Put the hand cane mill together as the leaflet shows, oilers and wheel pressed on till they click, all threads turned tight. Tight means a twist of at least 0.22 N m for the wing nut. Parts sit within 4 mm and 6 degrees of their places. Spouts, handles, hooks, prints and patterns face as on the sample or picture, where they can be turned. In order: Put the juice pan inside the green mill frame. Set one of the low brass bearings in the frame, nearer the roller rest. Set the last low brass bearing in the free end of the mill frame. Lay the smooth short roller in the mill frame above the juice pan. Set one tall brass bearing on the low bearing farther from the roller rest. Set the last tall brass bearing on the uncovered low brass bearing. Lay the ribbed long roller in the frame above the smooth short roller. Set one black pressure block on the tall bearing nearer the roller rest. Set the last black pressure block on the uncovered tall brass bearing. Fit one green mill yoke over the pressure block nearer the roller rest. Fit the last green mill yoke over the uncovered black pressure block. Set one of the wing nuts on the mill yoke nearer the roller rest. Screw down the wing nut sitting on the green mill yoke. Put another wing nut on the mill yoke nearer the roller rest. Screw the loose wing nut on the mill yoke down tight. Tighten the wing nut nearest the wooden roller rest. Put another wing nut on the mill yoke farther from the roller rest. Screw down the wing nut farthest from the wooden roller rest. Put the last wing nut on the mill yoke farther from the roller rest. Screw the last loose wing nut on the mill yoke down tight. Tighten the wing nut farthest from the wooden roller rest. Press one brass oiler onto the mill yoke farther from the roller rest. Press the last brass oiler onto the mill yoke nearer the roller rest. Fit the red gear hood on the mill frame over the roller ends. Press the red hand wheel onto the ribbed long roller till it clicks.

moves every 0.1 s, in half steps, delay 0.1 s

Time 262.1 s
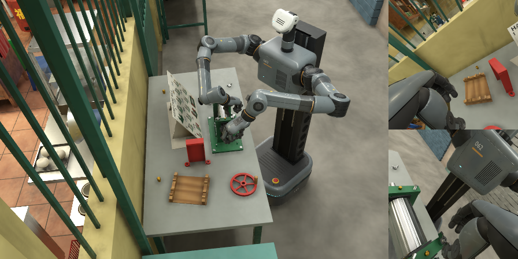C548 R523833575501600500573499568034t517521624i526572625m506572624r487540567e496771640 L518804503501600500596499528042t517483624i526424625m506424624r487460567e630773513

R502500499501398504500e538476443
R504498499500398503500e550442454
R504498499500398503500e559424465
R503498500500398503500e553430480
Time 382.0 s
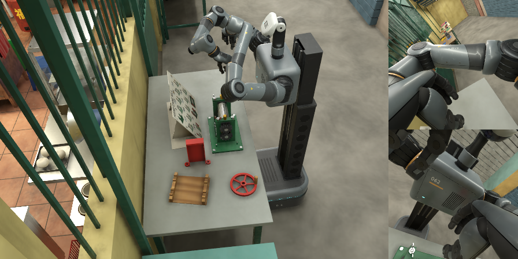C548 R524790610502600502598499481031t516523623i526570625m506570625r487540567e520754694 L531773647498600506522506403030t517477623i526430625m506430625r487460566e530760538

L515496503 B447500499
B452500499
B464500499
B479500499
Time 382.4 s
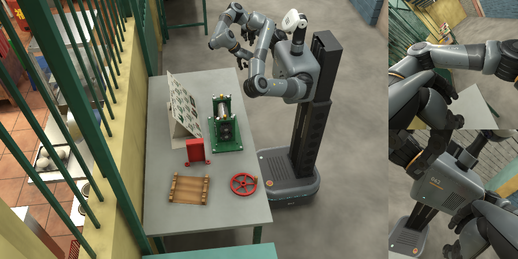C548 R549789613500600502598500481031t516523623i526570625m506570625r487540567e541754697 L557772650497600505522506403030t517477623i526430625m506430625r487460566e551760540

hold
hold
hold
hold
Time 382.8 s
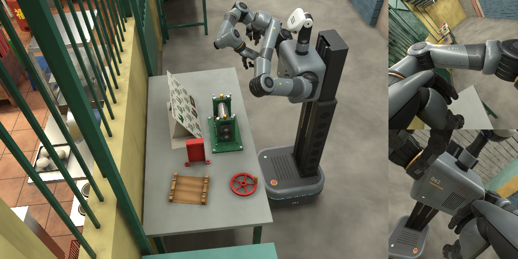C548 R551790613501600502598500481031t516523623i526570625m506570625r487540567e542754697 L558772650497600505522506403030t517477623i526430625m506430625r487460566e552760541

hold
hold
hold
hold
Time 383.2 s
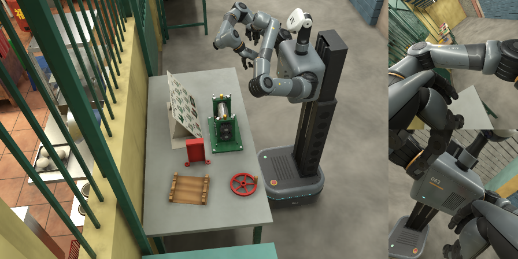C548 R551789613501600502598500481031t516523623i526570625m506570625r487540567e542754697 L559772650497600505522506403030t517477623i526430625m506430625r487460566e552760541

R493500511500504500500
R491500523500508500500
R483500542500516500500
R476500559500522500500
